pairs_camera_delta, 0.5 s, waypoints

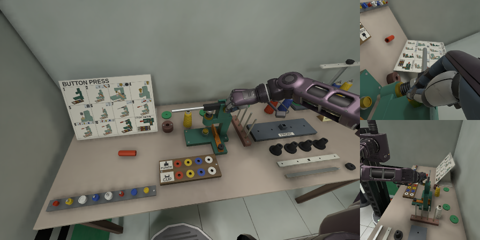R 184 -38 556, -31 36 88, -95 -10 -29, 0, tips 17 36 105, 16 43 105, 6 37 53, -9 36 47, -18 35 43. Base. Camera 603, 0 -67 -74

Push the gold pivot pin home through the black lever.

position x=+2 y=+11 z=-18 rotation rx=+0.9 ry=+0.5 rz=+0.6 thumb thumb_x=-3 thumb_y=+14 thumb_z=-5 index index_x=+0 index_y=-9 index_z=-5 middle middle_x=+0 middle_y=-1 middle_z=+1 ring ring_x=+0 ring_y=+0 ring_z=+0 little little_x=+0 little_y=+0 little_z=+0 | base forward=+1 left=+0 turn_left=+0.1
